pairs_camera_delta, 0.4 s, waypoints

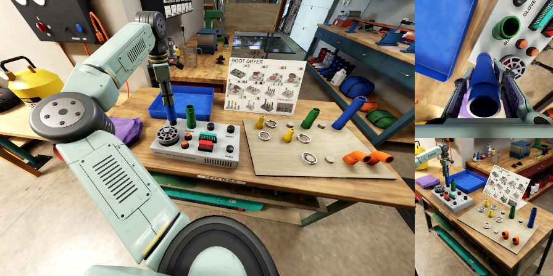R -171 -172 599, 0 69 72, 33 68 -66, 39. Base. Camera 517, 0 -69 -72

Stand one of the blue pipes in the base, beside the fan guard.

position x=+0 y=+8 z=+8 rotation rx=-0.1 ry=+0.0 rz=+0.0 grip=-5 | base forward=+0 left=+0 turn_left=+0.0
